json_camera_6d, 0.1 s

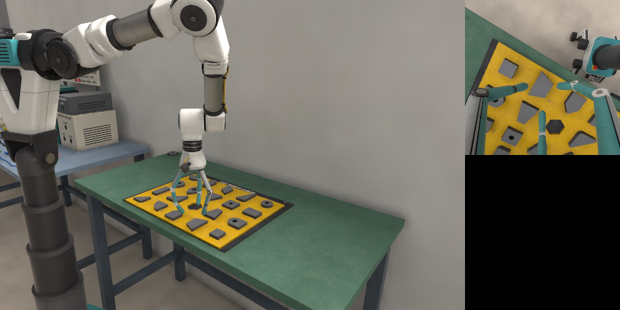R -125 175 1073, 0 95 31, -77 -20 61, 67, tips 0 -40 199, 35 20 200, -35 20 199. Base. Camera 572, 0 -95 -31
{"arm": {"position": [-0.125, 0.175, 1.073], "rotation": [-0.639, 0.240, -0.731, -0.769, -0.204, 0.606], "gripper": 0.067, "thumb": [0.000, -0.040, 0.199], "index": [0.035, 0.020, 0.200], "middle": [-0.035, 0.020, 0.199]}, "base": [0.000, 0.000, 0.000]}

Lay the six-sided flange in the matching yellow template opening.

{"arm": {"position": [-0.125, 0.175, 1.072], "rotation": [-0.639, 0.239, -0.731, -0.769, -0.203, 0.606], "gripper": 0.068, "thumb": [0.000, -0.040, 0.199], "index": [0.035, 0.020, 0.200], "middle": [-0.036, 0.019, 0.199]}, "base": [0.010, 0.003, 0.043]}
